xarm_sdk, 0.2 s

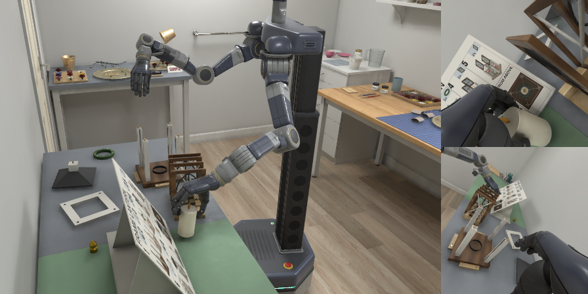R 603 55 1138, 1 21 -98, 9 97 21, 96, tips 15 -12 123, 21 106 124, 4 106 125, -13 107 122, -28 104 102. L 440 679 941, 27 23 -93, -96 9 -26, 47, tips 17 -16 125, 22 -78 126, 4 -78 126, -12 -90 122, -28 -92 108. Base. Camera 467 1717 1647, -11 -90 -42, -99 11 2
right.set_servo_cartesian([603.0, 55.4, 1137.8, 167.7, -0.5, 174.8])
right.set_gripper_position(850)
right.move_thumb(14.9, -12.0, 123.1)
right.move_index(21.1, 105.6, 124.2)
right.move_middle(4.0, 106.3, 125.3)
right.move_ring(-12.5, 106.7, 121.6)
right.move_little(-28.1, 104.4, 102.2)
left.set_servo_cartesian([440.5, 679.3, 940.9, -164.4, 14.3, -91.1])
left.set_gripper_position(418)
left.move_thumb(17.0, -15.7, 124.6)
left.move_index(22.1, -77.8, 126.0)
left.move_middle(4.1, -78.0, 125.8)
left.move_ring(-12.4, -89.8, 121.6)
left.move_little(-27.7, -91.9, 108.3)
base.move(0.0, 0.0, 0.0)

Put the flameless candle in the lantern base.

right.set_servo_cartesian([602.8, 55.0, 1138.0, 167.7, -0.5, 174.8])
left.set_servo_cartesian([439.8, 679.5, 960.6, -164.4, 14.4, -91.1])
left.set_gripper_position(289)
left.move_thumb(17.0, -21.7, 123.9)
left.move_index(21.9, -74.7, 125.8)
left.move_middle(3.5, -74.5, 125.5)
left.move_ring(-12.5, -90.0, 121.6)
left.move_little(-27.6, -91.3, 108.8)
